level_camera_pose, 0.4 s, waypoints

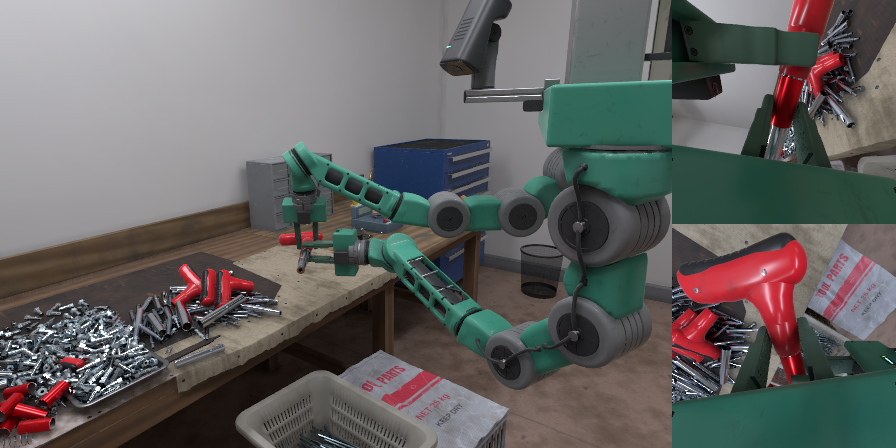R -87 373 1165, 1 98 21, 100 0 -4, 33. L -95 363 1106, -97 3 25, 4 100 0, 26. Base. Camera 531, -1 26 97, 100 3 0
R478593541501598521600500496033 L476591526403503525504600500026 B500500500

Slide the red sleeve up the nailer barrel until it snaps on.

R478593541500598521600500496000 L476591531403503525504600500000
